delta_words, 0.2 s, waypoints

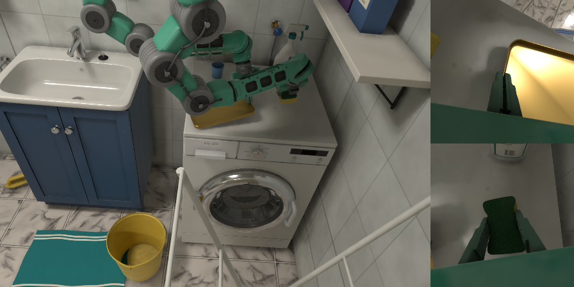R 354 739 1102, 9 81 58, 96 -23 17, 49. L 204 774 1048, 27 89 -38, -94 17 -28, 3. Base. Camera 1667, 6 69 72, 100 -8 0

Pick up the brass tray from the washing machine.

R left 17 down 3 near 18 tipnear 2 ccw 4 tipright 4 close 2 L left 8 up 43 near 2 tipaway 3 tipright 10 close 3 B500500500
